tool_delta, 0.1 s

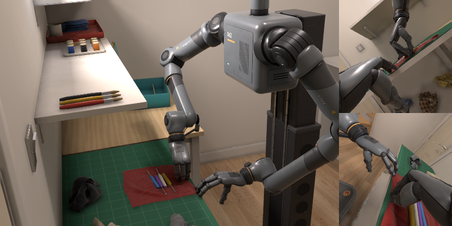R 16 784 1266, 1 100 0, 11 0 -99, 0, tips 16 38 124, 24 49 125, 6 51 126, -13 48 121. L 105 824 1191, -61 78 -11, 77 62 16, 96, tips 17 11 122, 29 -105 124, 6 -105 125, -18 -105 121. Base. Camera 1581, -2 38 93, 100 6 0

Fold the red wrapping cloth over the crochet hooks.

R500499502500500500500t503522491i499488495m500490496r500500500 L500500501499500500499t500500500i500500500m500502501r500500500 B500500500
